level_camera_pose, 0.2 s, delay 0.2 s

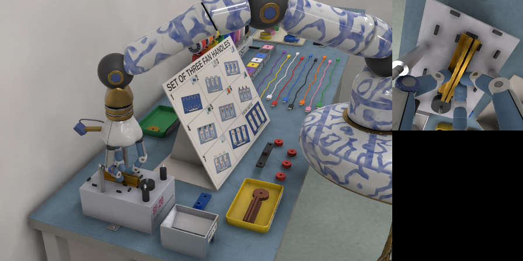R -164 614 901, 0 100 1, 51 -1 86, 10, tips 0 -19 146, 10 6 145, -4 8 142. Base. Camera 714, 0 49 87, 100 0 0
R459654475500600501551499586010t500500500i500500500m500500500 B500500500

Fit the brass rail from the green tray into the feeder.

R459644476500600501546499589034t500488500i515508500m483507502
